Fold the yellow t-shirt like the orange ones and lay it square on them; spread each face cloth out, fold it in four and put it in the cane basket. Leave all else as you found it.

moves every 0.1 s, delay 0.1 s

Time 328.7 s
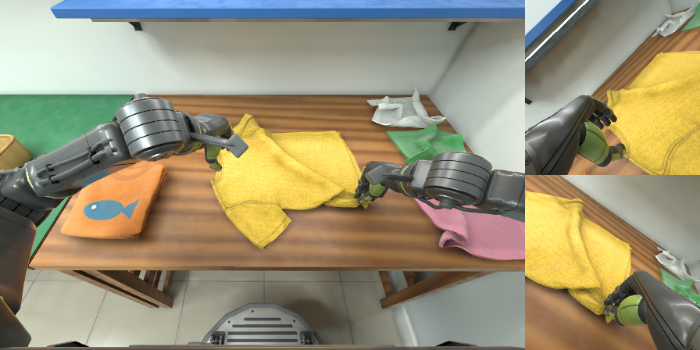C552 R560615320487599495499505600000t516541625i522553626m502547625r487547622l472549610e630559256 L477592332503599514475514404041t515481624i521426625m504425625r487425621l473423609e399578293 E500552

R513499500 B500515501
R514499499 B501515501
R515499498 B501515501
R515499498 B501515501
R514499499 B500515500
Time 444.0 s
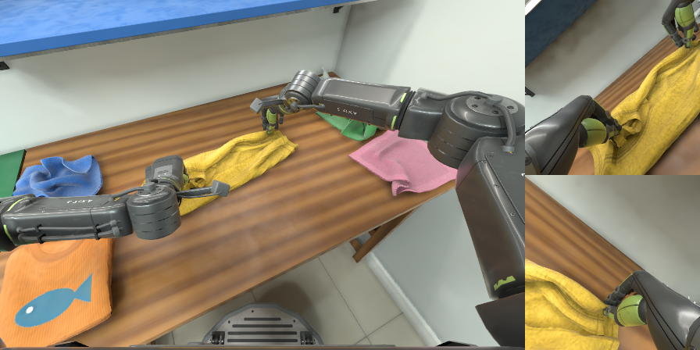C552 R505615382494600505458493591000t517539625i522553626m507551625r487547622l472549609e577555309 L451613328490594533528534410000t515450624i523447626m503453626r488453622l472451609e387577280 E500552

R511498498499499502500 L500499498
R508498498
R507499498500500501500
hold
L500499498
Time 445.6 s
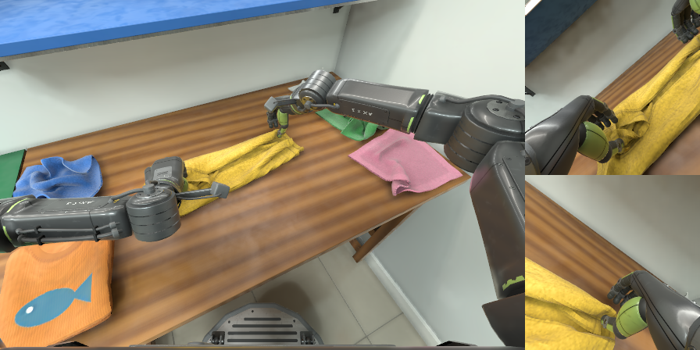C552 R510615381491599504458493590036t515521624i521572625m504572625r487568622l472572610e582555307 L451613328490594532528534410037t515478624i521428626m504425625r487426622l472425610e386577280 E500552

Rr500504500
Rt500501500
Rt500501500i500499500
hold
L501499498
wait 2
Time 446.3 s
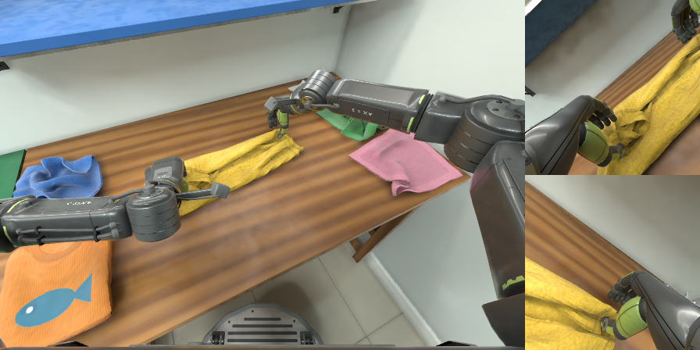C552 R510615381491599504458493590034t515522624i521571626m504572625r487572622l473573610e582555307 L451613328490594532528534410040t515481624i521426625m504425625r488425622l473424609e387578280 E500552

L500500498
hold
hold
L501499499
L501499498
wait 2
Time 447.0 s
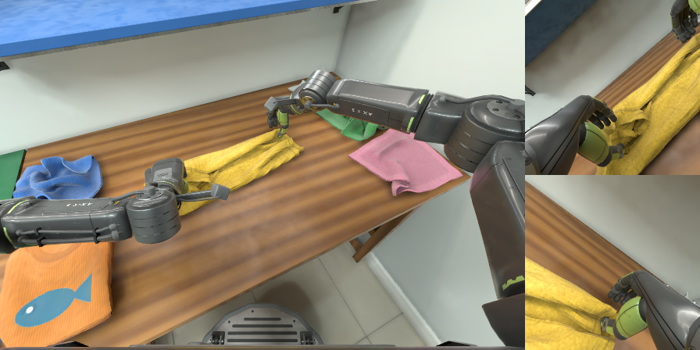C552 R510615381491599504458493590034t515522624i521571626m504572625r487572622l473573610e582555307 L451613327490594532528534410040t515481624i521426625m504425625r488425622l473424609e387578280 E500552

L501499499
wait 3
Li500489500r500488500l500493500
Li500483500r500484500
Li500484500r500484500
Li500489500
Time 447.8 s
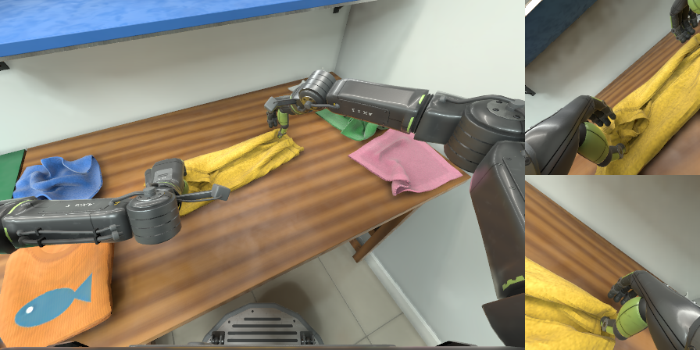C552 R510615381491599504458493590034t515522624i521571626m504572625r487572622l473573610e582555307 L451613327490594532528534410045t515481624i521416626m504425625r488415622l472418610e387578280 E500552

Li500494500
hold
hold
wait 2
Ri500514500m500501500r500514500l500507500
Ri500517501r500515501
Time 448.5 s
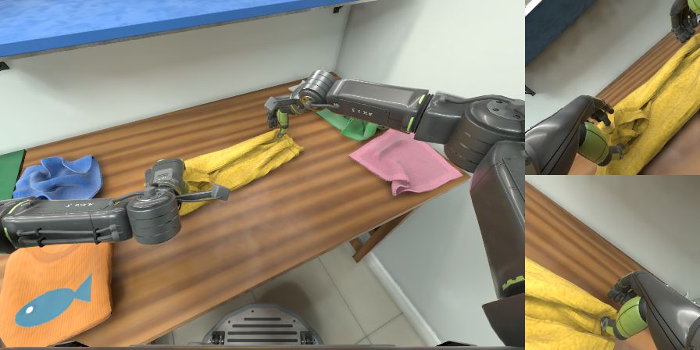C552 R510615381491599504458493590034t515522624i521572626m504572625r487572622l473574610e582555307 L451613327490594532528534410051t515481624i521405626m504425625r488407622l473417610e387578280 E500552

Ri500517500r500515500
Ri500511499r500509499
Rr500505499
hold
hold
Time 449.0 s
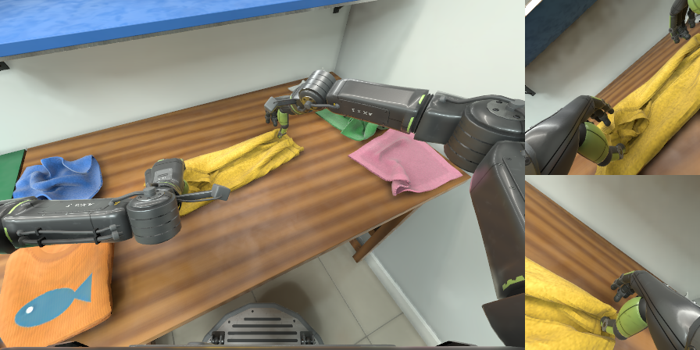C552 R510615381491599504458493590046t515522624i521593625m504573625r487591621l473580610e582555307 L451613327490594532528534410051t515481624i521405626m504425625r488407622l473417610e387578280 E500552

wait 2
R501496499 L501496498499500500500
R501493499 L501493497498501499500
R501490499500500499500 L502489497497501499500e498490503
R501489499 L502486497496501499500
R500488499501500499500 L502485497495501499500
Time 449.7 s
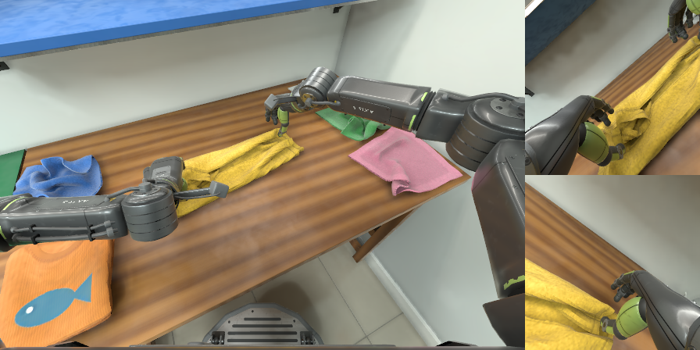C552 R510613381491600504458493590046t515522624i521594625m504573625r487591621l473580610e582554307 L451611326491595530527531409051t515481624i521405626m504425625r488407622l473417610e386576280 E500552

R501488499501501499500 L502486497495502499500
R501489499 L503487497496502499500
R501490499500500499500 L502488497496501499500
R501492499 L502490498497501499500
R500494499500500499500 L501493498498501499500
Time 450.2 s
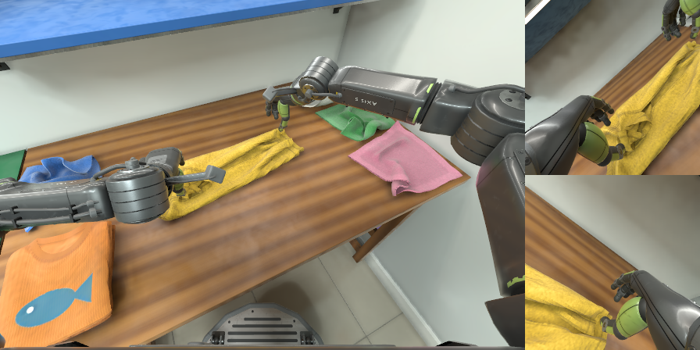C552 R511607381493600504458493591046t515522624i521594625m504573625r487591621l473580610e582551307 L452604325494597522525523406051t515481624i521405626m504425625r488407622l473417610e386572282 E500552

R500497499
hold
hold
hold
R502498498500499500500t500503500i500493500m500496500r500494500l500496500 L505497505500502499500t500497500i500505500m500506500r500505499l500505500
R503497497499498501500i500487500r500488500l500491500 L509496512499504498500t500490500i500511500m500510500r500511499l500511500
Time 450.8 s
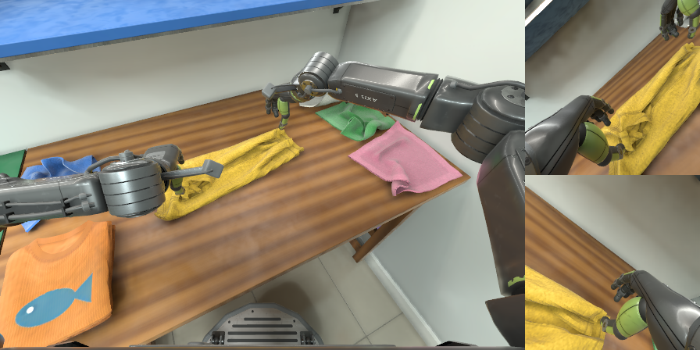C552 R511606381494600504458494591046t515522624i521594625m504573625r487591621l473580610e582550307 L453603324495598520525521405051t515481624i521405626m504425625r488407622l473417610e386571282 E500552

R504497495498498501500i500488500r500488500 L513496519498506498500m500505500r500511500
R505497494498497501500i500488500r500488500l500497500 L516496523497508497500t500496500i500510500m500505500r500512500l500510500
R505497493497497501500i500488500r500488500l500498500 L518496525497509496500t500498500i500511500r500512500l500504500
R505497493497497501500t500498500i500492500r500494500 L518496526497509496500t500498500i500511500r500512500l500505500
R504498493497497501500t501509498i500498499m500497499r500495500 L518497525497509496500i500513500r500512500e509496510
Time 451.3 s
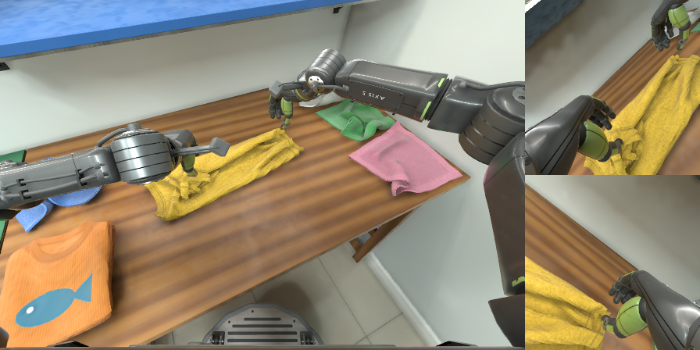C552 R512605379492600500454496589032t515525624i521575625m504569625r487574622l473572610e584550306 L460601335502599516514515402030t515473624i521420626m504434626r488423621l472431610e388570285 E500552

R504499493497497501500t500501500i500496500m500499500 L518498525497508496500t500501500i500507500r500506500
R504499492498497501500t501509498i500495499m500498499 L518499525497508496500t501491498i500505499m500503499r500504500
R504499492498498501500t499496501i500497501m500501501 L517499524496508496500t501500500i500505500m500501500
R504501493497498501500 L517502524496507496500t501493498i500506499m500502499
R503502492497498502500 L517505524496507496500t500504501i500503500m500499500r500501500
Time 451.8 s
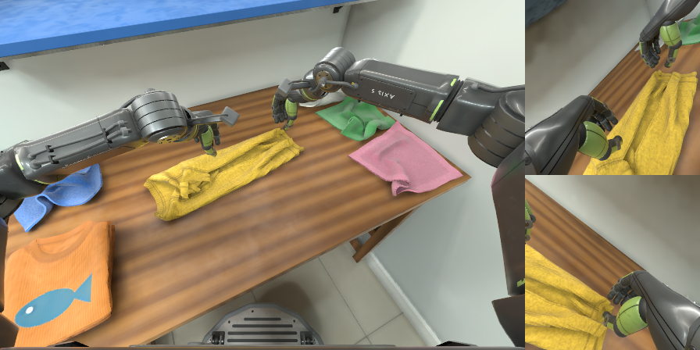C552 R514605374491599495449500586024t515529624i521568625m504567625r487569622l473571610e588551304 L471601350512599506498506400017t515468624i521434626m504437625r488435622l472433610e396569292 E500552

R503504492498498502500 L517509523496507497500
R503505492498498501500t500499500 L517511523496506497500
R503506493498498501500 L516512521496505497500
R501505493498498501500 L513511517497505497500
R500504494498499501500 L509509512498504497500
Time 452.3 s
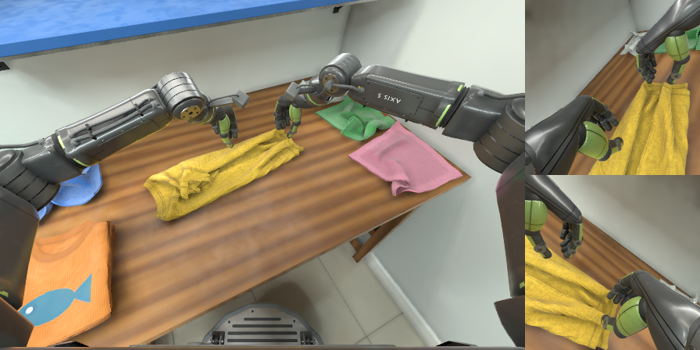C552 R516607371488599490446502584028t515525624i521569626m504568626r487569622l473571610e590553303 L479606361517598497487499401019t515470624i521436625m504436625r488435622l472433610e404571297 E500552

R500502496 L506505508498502498500
L503502504
R501500498
hold
R500499499
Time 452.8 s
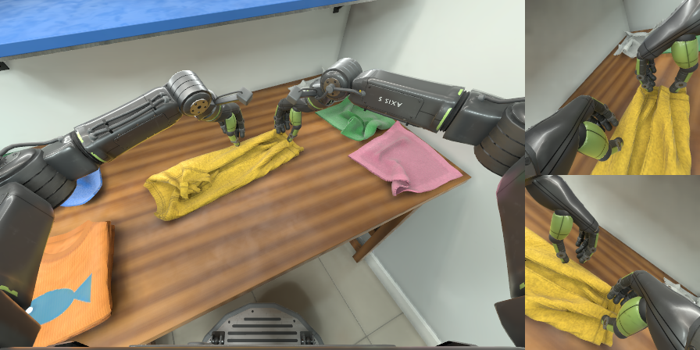C552 R516609369488599488446503584028t515525624i521569626m504568626r487569622l473571610e591554303 L482610365520598493483496402019t515471624i521436625m504436625r488435622l472433610e407573299 E500552

hold
hold
R499499499
hold
R499499499
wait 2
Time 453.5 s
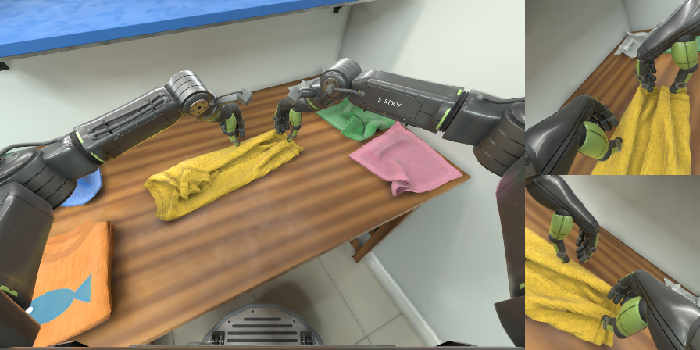C552 R515609369488599488446503584028t515525624i521569626m504568626r487569622l473571610e591554303 L482610365520598493483496401019t515471624i521436625m504436625r488435622l472433610e407573299 E500552

R501501499 L500501499
R502504499 L501504498
R504508499 L503508496e501502500
R505511499 L505510495e501502500
R505511499500500501500 L504510495
R504509499 L503508496
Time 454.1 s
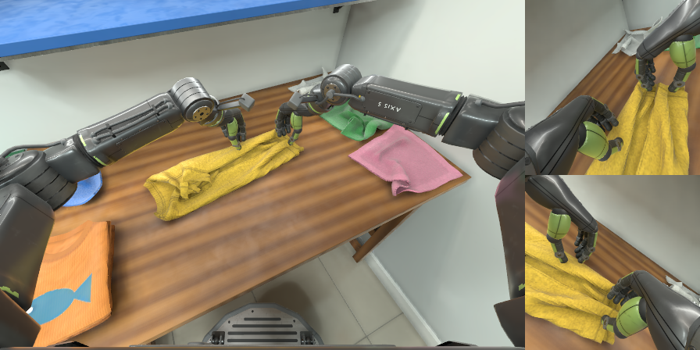C552 R517613369488599488446503584028t515525624i521569626m504568626r487569622l473571610e591556302 L483613365520598493483496401020t515471624i521436625m504436625r488435622l472433610e407574299 E500552

R503506499e500501500 L502506497
R502504499 L502504498
hold
hold
hold
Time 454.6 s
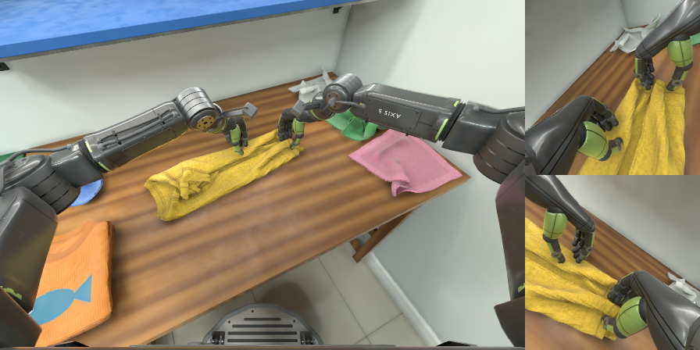C552 R518617369487598488446503584028t515525624i521569626m504568626r487569622l473571610e592557302 L485617363520598493483496401019t515470624i521436625m504436625r488435622l472433610e408575298 E500552

hold
L500500499m500499500
hold
L500501498m500499501
L501501498
L500501499
L500501499
